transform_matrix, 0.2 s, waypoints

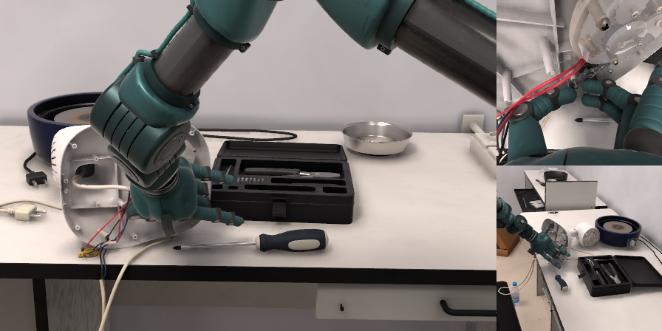R 537 508 47, 75 -6 -66, 8 -98 18, 5, tips 0 -13 128, 35 95 136, 12 11 130, -12 10 130, -35 95 135. Camera -571 403 510, 94 -1 -33, 0 -100 2
matrix: 0.657 0.085 0.749 0.537 0.192 -0.980 -0.058 0.508 0.729 0.181 -0.660 0.047; gripper: 0.005; thumb: 0.000 -0.013 0.128; index: 0.035 0.095 0.136; middle: 0.012 0.011 0.130; ring: -0.012 0.010 0.130; little: -0.035 0.095 0.135

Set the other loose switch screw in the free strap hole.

matrix: 0.659 0.083 0.748 0.534 0.191 -0.980 -0.060 0.506 0.728 0.183 -0.661 0.047; gripper: 0.014; thumb: 0.000 -0.018 0.128; index: 0.035 0.099 0.133; middle: 0.012 0.015 0.131; ring: -0.012 0.013 0.131; little: -0.035 0.102 0.130
